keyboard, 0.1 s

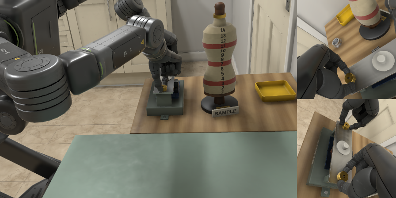R -1 421 842, 0 100 0, 42 0 91, 8, tips 16 31 124, 15 63 126, 7 45 63, -10 43 56, -22 41 51. L 17 421 996, 0 100 0, -100 0 9, 9, tips 14 -30 124, 15 -62 125, 7 -45 63, -10 -42 56, -22 -42 51. Base. Camera 518, -5 48 88, 99 10 0

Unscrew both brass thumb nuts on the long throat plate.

R> q10 x8 L> w1 q10 x9
